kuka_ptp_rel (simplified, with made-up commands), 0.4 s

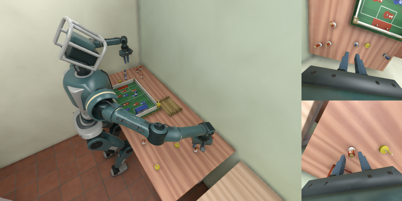R joints 90 65 -110 54 -78 74 -66, 474 -588 70, 0 0 -100, -79 61 0, 39. L joints 100 68 -94 94 95 -94 -61, 459 395 204, 0 -1 -100, -100 -6 0, 19. Torso joints 390. Base. Camera -17 -766 925, 39 58 -72, 84 -54 1

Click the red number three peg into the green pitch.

R: PTP_REL {A1 -2.77, A2 -2.45, A3 -3.48, A4 -3.29, A5 4.12, A6 -4.52, A7 -1.85}
L: PTP_REL {A1 0.06, A2 -0.02, A3 0.03, A4 -0.04, A5 0.03, A6 -0.08, A7 -0.01}
L: GRIP(19.3)
